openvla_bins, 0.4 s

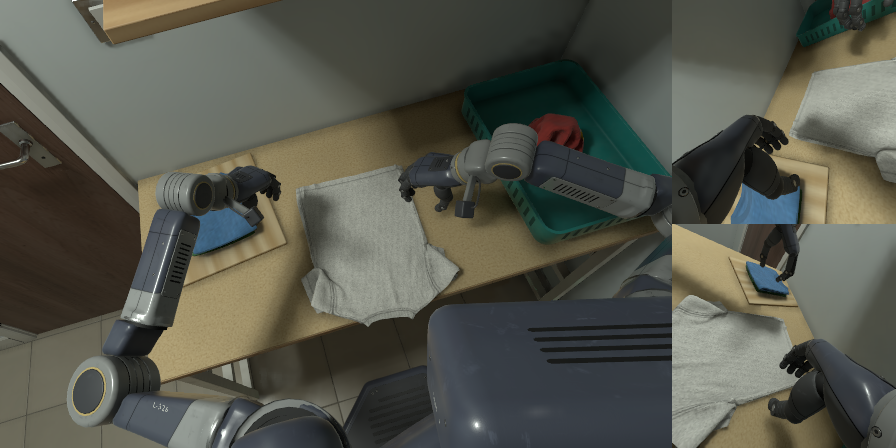R 180 -47 836, 9 46 88, -87 -39 29, 48, tips 15 16 124, 21 78 125, 4 78 125, -13 79 121, -28 81 110. L -150 -36 866, 8 46 88, -49 79 -37, 48, tips 15 -15 124, 21 -78 125, 4 -78 125, -12 -79 122, -27 -81 109. Base. Camera 1687, -9 -46 -88

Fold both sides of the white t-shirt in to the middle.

90 160 124 126 119 107 123 128 128 128 128 127 127 128 128 128 128 128 128 128 127 128 134 118 144 130 136 142 123 128 127 128 129 129 128 128 128 128 128 128 128 128 128 128 128 128 128
